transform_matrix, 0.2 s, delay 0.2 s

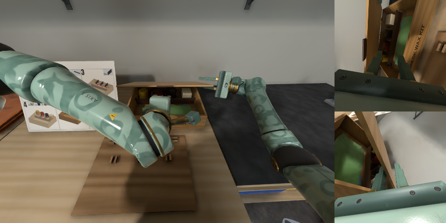R 717 -156 169, 35 93 -6, 44 -11 89, 22. L 522 7 175, 89 -12 -43, -43 5 -90, 39. Base. Head 0 42. Camera 215 0 436, 74 0 -67, 0 -100 0
right matrix: -0.826 0.440 0.352 0.717 0.341 -0.106 0.934 -0.156 0.449 0.891 -0.062 0.169; gripper: 0.022
left matrix: -0.136 -0.430 0.893 0.522 -0.991 0.054 -0.125 0.007 0.005 -0.901 -0.433 0.175; gripper: 0.039
base: 0.000 0.000 0.000
head: 0.002 0.732

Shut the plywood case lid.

right matrix: -0.878 0.330 0.346 0.706 0.359 -0.024 0.933 -0.158 0.316 0.944 -0.098 0.145
left matrix: -0.136 -0.430 0.893 0.522 -0.991 0.054 -0.124 0.007 0.005 -0.901 -0.433 0.175
